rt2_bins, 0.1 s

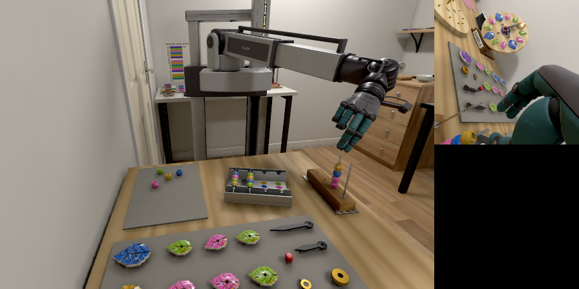R 749 270 150, 15 -47 -87, 83 -42 37, 27, tips 15 26 122, 24 69 123, 7 69 123, -9 32 78, -18 32 71. Camera 1247 -14 372, -92 -3 -40, -2 100 -2

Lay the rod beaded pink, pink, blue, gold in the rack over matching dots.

0 128 128 128 117 135 136 179 128 128 128 128 128 128 128 128 128 128 128 128 128 128 128
